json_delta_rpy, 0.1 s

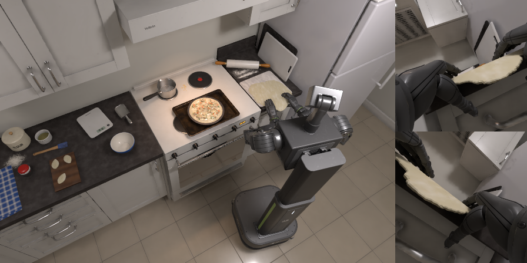R 591 -244 -22, 76 29 -58, 57 14 81, 81, tips 13 -10 103, 17 86 105, 4 90 105, -10 90 102, -24 87 86. L 561 -128 -18, 82 -25 -52, -57 -15 -81, 81, tips 13 10 103, 18 -89 104, 3 -90 105, -10 -90 102, -24 -88 86. Base. Camera -542 704 1465, 56 -14 -82, -24 -97 0

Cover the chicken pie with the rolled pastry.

{"left": {"position": {"x": 0.1, "y": -0.9, "z": -0.3}, "rotation": {"roll": 0.0, "pitch": -0.2, "yaw": -0.3}}}
